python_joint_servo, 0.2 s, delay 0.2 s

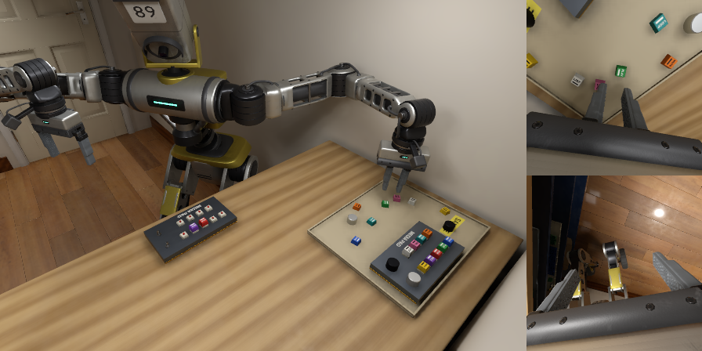R joints 101 52 -75 129 -69 104 -99, 306 -175 137, 0 0 -100, 0 -100 0, 110. L joints 84 136 -82 99 -85 93 -36, 67 630 60, 0 -1 -100, 3 -100 1, 24. Torso joints 272. Base. Camera 775 509 563, -76 -26 -59, -32 95 0
right.servo_j([1.767, 0.914, -1.302, 2.258, -1.197, 1.812, -1.735])
right.gripper.move(0.110)
left.servo_j([1.468, 2.382, -1.426, 1.725, -1.478, 1.631, -0.621])
left.gripper.move(0.024)
torso.move(0.272)
base.move(0.000, 0.000, 0.000)

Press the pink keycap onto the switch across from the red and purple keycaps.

right.servo_j([1.769, 0.913, -1.301, 2.256, -1.195, 1.814, -1.735])
left.servo_j([1.475, 2.365, -1.478, 1.630, -1.503, 1.592, -0.670])
